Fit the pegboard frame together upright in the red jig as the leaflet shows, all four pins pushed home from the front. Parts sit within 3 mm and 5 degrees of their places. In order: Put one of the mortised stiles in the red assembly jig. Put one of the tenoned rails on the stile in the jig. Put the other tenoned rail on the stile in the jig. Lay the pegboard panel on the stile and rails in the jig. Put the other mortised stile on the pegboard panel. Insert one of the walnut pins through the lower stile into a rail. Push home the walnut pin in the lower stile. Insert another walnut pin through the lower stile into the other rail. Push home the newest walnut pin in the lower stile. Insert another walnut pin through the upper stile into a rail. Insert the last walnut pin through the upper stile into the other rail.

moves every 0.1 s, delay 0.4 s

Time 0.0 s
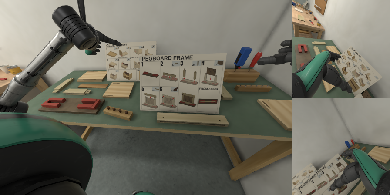C540 R572523309453533582585493552096t515488623i521606624m504606625r487607622l472604602e613561202 L456524370540544580590498456096t515512623i521394624m504394625r487393622l472396602e392548298 E532533

hold
R500497499 L500497499
R499490499e500488497 L499490499e503498502
R499481499e499477493 L499481499e505494502
R499473498501500499500e498468491 L499473498501500499500e506487502
R499471498e498469494 L499471498e507484504
R500472499e498471497 L500472499500500500500e508486505
R501476501e498473497 L501475501e509489505
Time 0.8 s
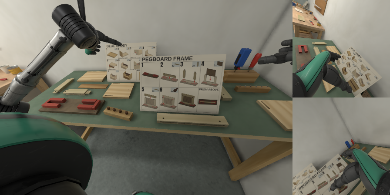C539 R572523310453533582585493552096t515488623i521606624m504606625r487607622l472604602e614560202 L457524371541544580590498456096t515512623i521394624m504394625r487393622l472396602e393550299 E532533

R501480501e498476495 L501480501e510493504
R501481500e497478495 L501481501e512496503
R500479500e497476496 L501479500e515497504
R500478500e498475496 L501478500e519500505
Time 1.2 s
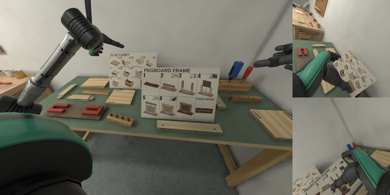C537 R574522313453532582585492551096t515488623i521606624m504606625r487607622l472604602e615559204 L459523375541543581590498456096t515512623i521394624m504394625r487393622l472396602e399555305 E532533

R501480501e498476496 L501480500e524504505
R501486501499500501500e497479494 L501485501e526508502
R501493501e498486495 L501492502e527514501
Le520513501
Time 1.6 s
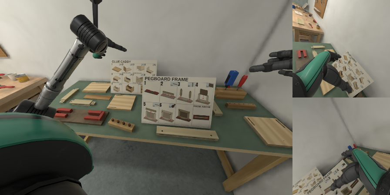C536 R576524316453532582585492551096t515488623i521606624m504606625r487607622l472604602e616559205 L461525378541543580590498456096t515512623i521394624m504394625r487393622l472396602e407563310 E532533

hold
hold
hold
hold
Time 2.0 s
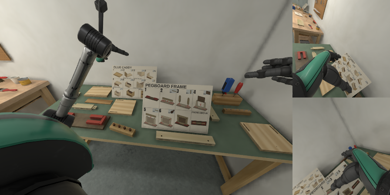C535 R578527318453533582585493551096t515488623i521606624m504606625r487607622l472604602e616560205 L463528380541544580590497456096t515512623i521394624m504394625r487393622l472396602e418575312 E532533

B502497504
B508492512
B517484523
B525477534
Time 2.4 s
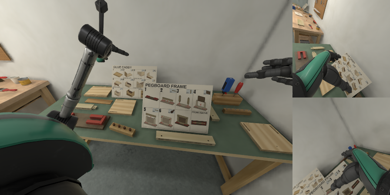C535 R578527318453533582586493551096t515488623i521606624m504606625r487607622l472604602e616560205 L463528380541543580590497456096t515512623i521394624m504394625r487393622l472396602e418575312 E532533

B532470544
B537466552
B541463557
B543461560
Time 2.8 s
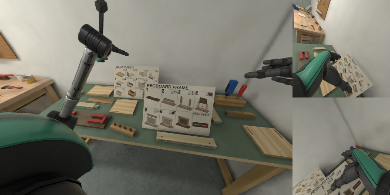C535 R578526318453533582586493551096t515488623i521606624m504606625r487607622l472604602e617560205 L463527380541543580590497456096t515512623i521394624m504394625r487393622l472396602e420575313 E532533

B544461560
B542462558
B539465553
B533469546
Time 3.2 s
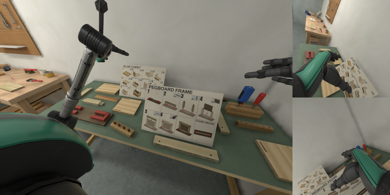C535 R578527318453533582586493551096t515488623i521606624m504606625r487607622l472604602e616560205 L463527380541543580590498456096t515512623i521394624m504394625r487393622l472396602e418575313 E532533

L497500499500500500500 B527475537
B519482527
R495498499 B511490515
hold
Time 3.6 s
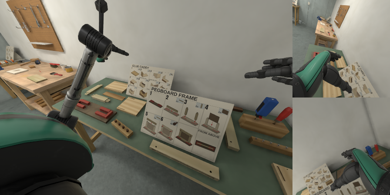C535 R578527318453533582586494551096t515488623i521606624m504606625r487607622l472604602e615560205 L463527380541543580590498456096t515512623i521394624m504394625r487393622l472396602e417575312 E532533

hold
hold
hold
hold
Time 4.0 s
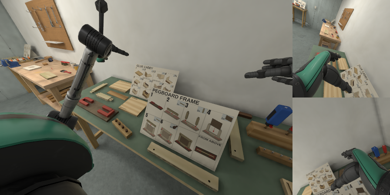C535 R578527318453533582586494551096t515488623i521606624m504606625r487607622l472604602e615560204 L463528380541544580590498456096t515512623i521394624m504394625r487393622l472396602e417575312 E532533

hold
hold
hold
hold
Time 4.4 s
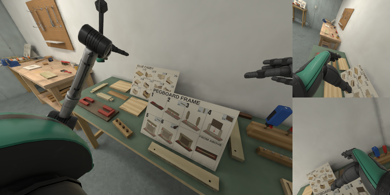C535 R578527318453533582586493551096t515488623i521606624m504606625r487607622l472604602e616560205 L463528380541543580590498456096t515512623i521394624m504394625r487393622l472396602e418575312 E532533

hold
hold
Rr500499500
Ri501500500m501500500r500480501l501492504
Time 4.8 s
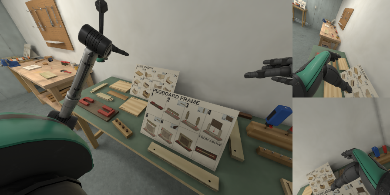C535 R578527318453533582586493551096t515488623i521606624m504606625r487607622l472604602e616560205 L463528380541543580590498456096t515512623i521394624m504394625r487393622l472396602e418575312 E532533

Ri502500500m502500500r501448487l503463506
Ri502500500r502438457l507439486
Rr502458447l506447460
Rr502486461l505474456
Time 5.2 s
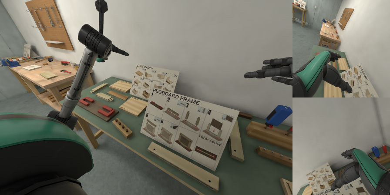C535 R578527318453533582586493551096t515488623i521606624m504606625r487601622l472603603e616560205 L463528380541543580590498456096t515512623i521394624m504394625r487393622l472396602e418575312 E532533

Rr501499487l501496474
Rr500500498l500500492
Rr500500498 E498500
Rl500500498 E481503
